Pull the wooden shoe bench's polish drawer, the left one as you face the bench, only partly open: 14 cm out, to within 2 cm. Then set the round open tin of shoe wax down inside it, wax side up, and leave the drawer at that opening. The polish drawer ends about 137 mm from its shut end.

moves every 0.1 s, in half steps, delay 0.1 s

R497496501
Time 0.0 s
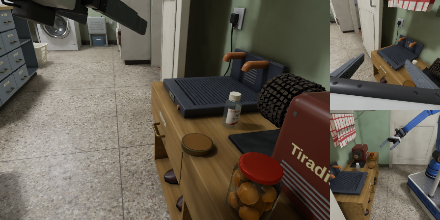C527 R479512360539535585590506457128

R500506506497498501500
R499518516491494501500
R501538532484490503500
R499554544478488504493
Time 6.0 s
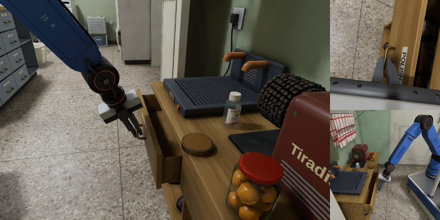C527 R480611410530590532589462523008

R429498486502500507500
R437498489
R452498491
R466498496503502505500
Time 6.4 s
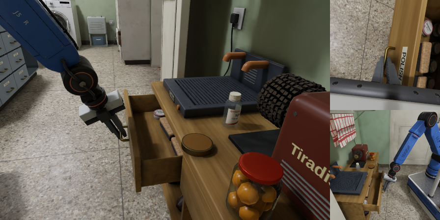C527 R467611407529590533590463523008

hold
R493498502
hold
hold
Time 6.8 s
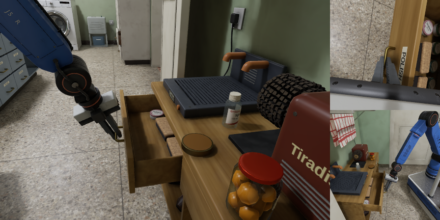C527 R464611406527590533590464523008

R500496500500500500500
hold
hold
hold
R498496499
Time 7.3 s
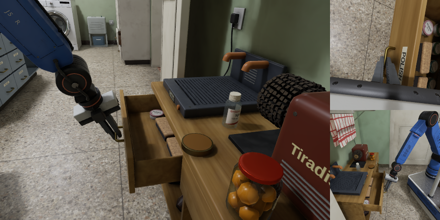C527 R464611406527590533590464524008

hold
hold
hold
R500496500500500500510
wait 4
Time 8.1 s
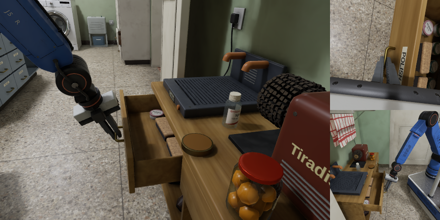C527 R464611406527590533590464524018

hold
R498492499
R493478496503502499500
R488458490503500499500
R489436482500488494500
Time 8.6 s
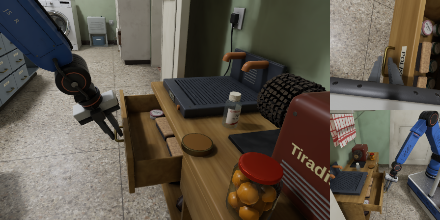C527 R463608406528590534590464523018

R495420475495474490500
R498414474492466487500
R502414473488464484500
R504418474488464484500
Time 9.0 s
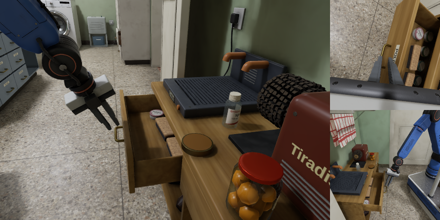C527 R462595402528589536583459537018

R506420473488466486504
R516426469488466486500
R528430465486466483519
R540438460484468483500
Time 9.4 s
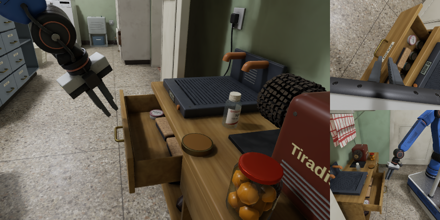C527 R464579396529589535566455560018

R547444456482468484515
R557454453481468486500
R561462454479468485515
R565470453479470485500
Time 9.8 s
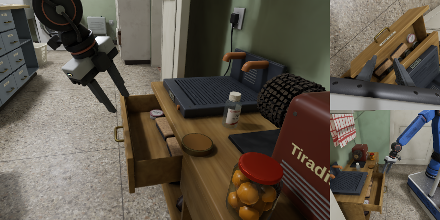C527 R474568387530590532544457579052

R567476454479470487515
R569480453478470489500
R571482453476470488519
R571484453476470490500
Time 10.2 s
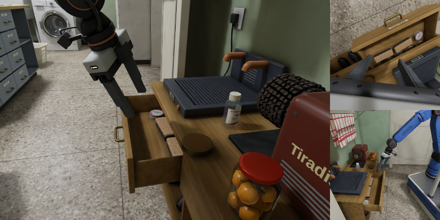C527 R488563377532591526521467592082

R574488450476470490500
R577490449476470490500
R577494447475470492500
R575500448475472494500
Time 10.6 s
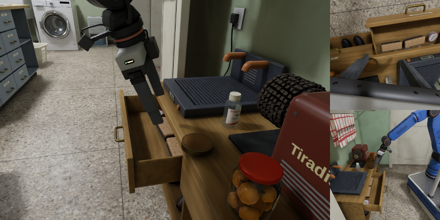C527 R506561365533593516495484599101

R570506451478476495500
R551508464484484497500
R533508475488490498500
R514502490
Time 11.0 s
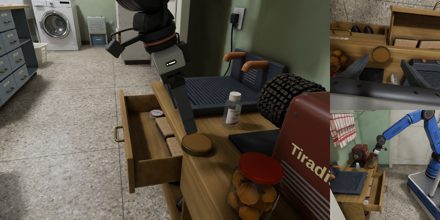C527 R518563357532594509480497598101

hold
hold
hold
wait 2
R497496501
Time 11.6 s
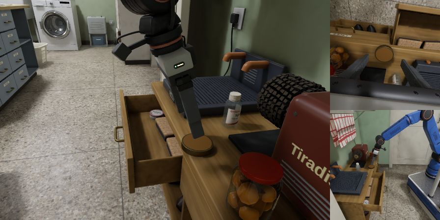C527 R520564355533594507478500598101

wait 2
R497498501
R502510501500498500500
R509524499
R517540499501498498500
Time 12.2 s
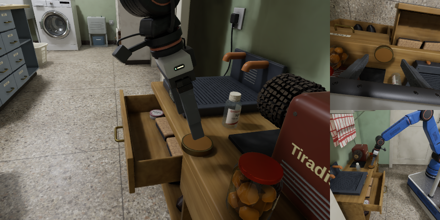C527 R520566355532594508478500597101

R520548502501498498500
R518546502
R514538502
R510526503
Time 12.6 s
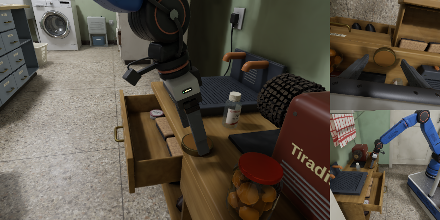C527 R525577356533594508477500597101

R508520502
R504508501
hold
hold
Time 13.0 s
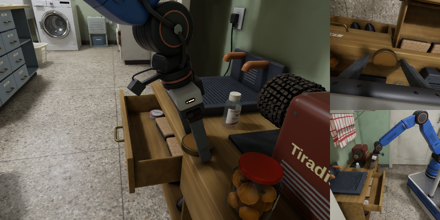C527 R526580356533594508477500597101

R498494499500498500460
R498494499500498500460
R500496500501500498460
R499496502
R497496501500500500460
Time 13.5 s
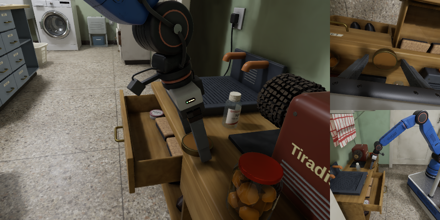C527 R526580356533594508476500597093

R498494499500500500490
R498494499500500500490
R498496499500500500490
hold
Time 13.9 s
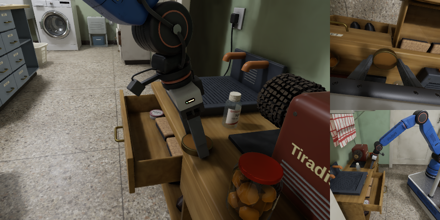C527 R526580356533594508476500597075

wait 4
R497478501
R494460506
R476448524
R457454545
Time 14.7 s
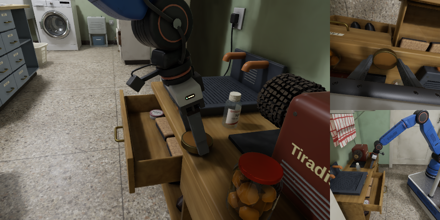C527 R525575357533594509476500597075

R438470564
R429486574
R424496577
R424500577
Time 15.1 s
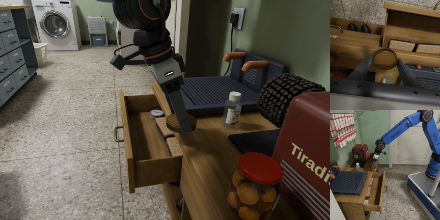C527 R514571368533594508476500597075

R427510578
R432526571
R450548552
R470560530
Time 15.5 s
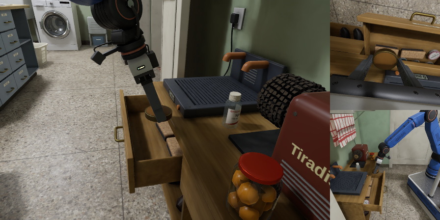C527 R498575385533594508476500597075

R485556514
R494536505
R498514499
hold
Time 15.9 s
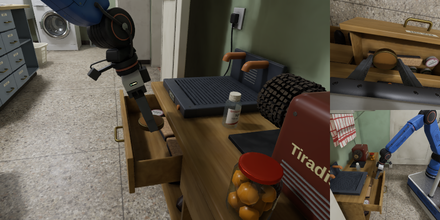C527 R496586388533594508476500597075

hold
hold
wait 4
R501514498
R500534500
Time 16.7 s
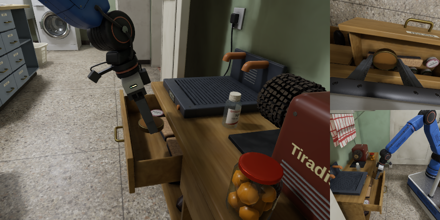C527 R496586388533594508476500597075

R500558500
R498568499
R498576499
R497572501
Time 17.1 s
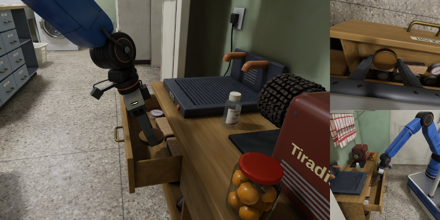C527 R496601388533594508476500597075

R498560499
R500544500
R500530500
R497520501
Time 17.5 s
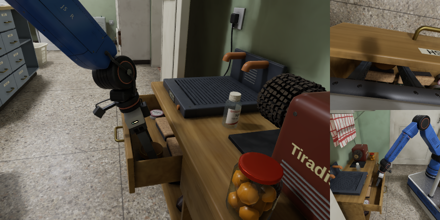C527 R496612388533594508476500597075

R498514499
R498512499
hold
hold
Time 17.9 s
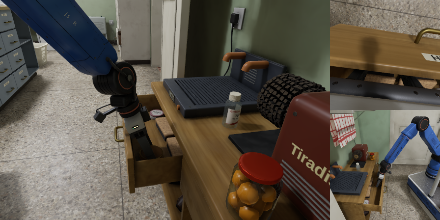C527 R496615388533594508476500597075

R500496500
hold
hold
hold
hold
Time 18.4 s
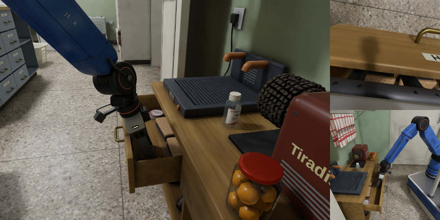C527 R496615388533594508476500597075

R498496499500500500523
hold
hold
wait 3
R497492501
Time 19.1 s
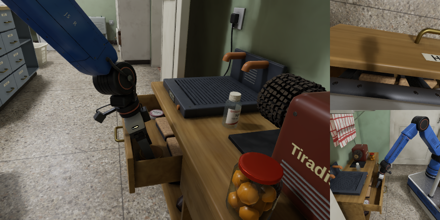C527 R496615388533594508476500597098

R497480501
R496462501
R492436498
R489414496
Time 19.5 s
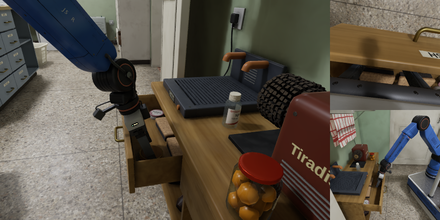C527 R495610388533594508476500597098

R484398497
R482394497
R480394496
R478398495
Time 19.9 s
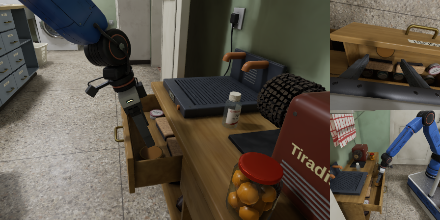C527 R492590387533594509476500597098

R476406495
R478420495
R484442497
R488464498
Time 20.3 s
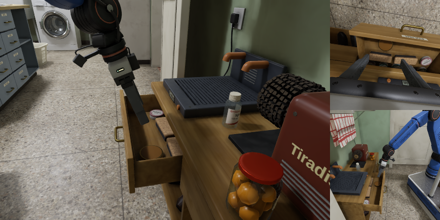C527 R488572386533594509476500597098

R494482498
hold
hold
hold
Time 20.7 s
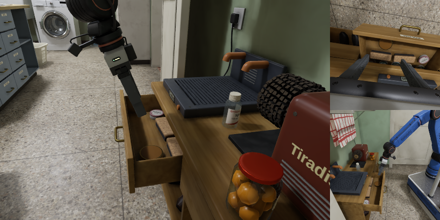C527 R487569386533594508476500597098

hold
hold
R497496501
hold
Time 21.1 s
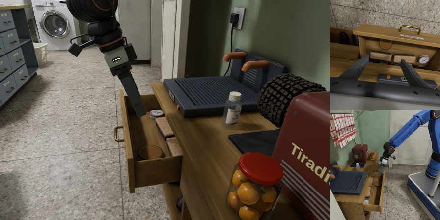C527 R487569386533594508476500597098

R497496501
hold
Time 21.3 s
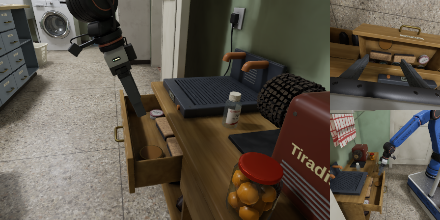C527 R487569386533594508476500597098

hold
hold
hold
hold
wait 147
done
